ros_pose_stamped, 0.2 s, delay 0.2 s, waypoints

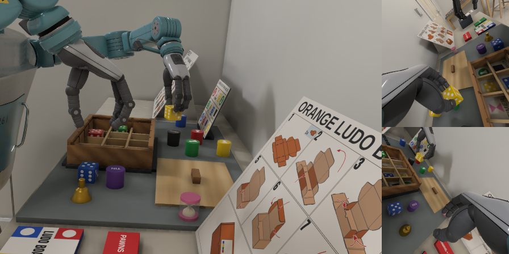R 457 -319 183, 0 0 -100, 94 34 0, 44, tips 15 18 124, 21 76 126, 5 77 126. L 602 14 152, 1 0 -100, -46 89 0, 31, tips 15 -24 124, 21 -70 125, 4 -70 125. Base. Camera 557 -915 347, 10 96 -26, 99 -8 10
right_pose: {position: {x: 0.4569, y: -0.3192, z: 0.1835}, orientation: {x: 0.573, y: 0.820, z: -0.001, w: 0.000}}
right_gripper: {position: 0.0440}
right_thumb: {thumb_x: 0.0154, thumb_y: 0.0176, thumb_z: 0.1242}
right_index: {index_x: 0.0210, index_y: 0.0763, index_z: 0.1255}
right_middle: {middle_x: 0.0045, middle_y: 0.0767, middle_z: 0.1257}
left_pose: {position: {x: 0.6023, y: 0.0142, z: 0.1517}, orientation: {x: -0.237, y: 0.971, z: 0.001, w: 0.004}}
left_gripper: {position: 0.0309}
left_thumb: {thumb_x: 0.0149, thumb_y: -0.0239, thumb_z: 0.1240}
left_index: {index_x: 0.0208, index_y: -0.0696, index_z: 0.1253}
left_middle: {middle_x: 0.0036, middle_y: -0.0701, middle_z: 0.1253}
base: {forward: 0.0000, left: 0.0000, turn_left: 0.000}

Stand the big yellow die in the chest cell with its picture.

right_pose: {position: {x: 0.4573, y: -0.3197, z: 0.1841}, orientation: {x: 0.567, y: 0.824, z: -0.001, w: 0.000}}
right_gripper: {position: 0.0435}
right_thumb: {thumb_x: 0.0156, thumb_y: 0.0182, thumb_z: 0.1243}
right_index: {index_x: 0.0210, index_y: 0.0764, index_z: 0.1255}
right_middle: {middle_x: 0.0046, middle_y: 0.0767, middle_z: 0.1257}
left_pose: {position: {x: 0.5234, y: -0.0268, z: 0.1363}, orientation: {x: -0.023, y: 1.000, z: 0.003, w: 0.000}}
left_gripper: {position: 0.0167}
left_thumb: {thumb_x: 0.0161, thumb_y: -0.0403, thumb_z: 0.1199}
left_index: {index_x: 0.0211, index_y: -0.0606, index_z: 0.1227}
left_middle: {middle_x: 0.0038, middle_y: -0.0645, middle_z: 0.1238}
base: {forward: 0.0001, left: -0.0001, turn_left: 0.000}
